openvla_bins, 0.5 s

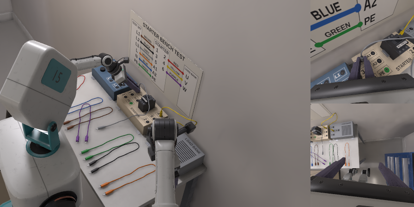R 27 206 1112, 1 53 85, 37 79 -50, 128. L -97 -78 1850, 58 52 63, 16 69 -71, 13. Base. Camera 1309, 10 -73 -68

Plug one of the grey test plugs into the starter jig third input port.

128 128 128 128 128 128 255 128 128 128 128 129 128 56 128 128 128
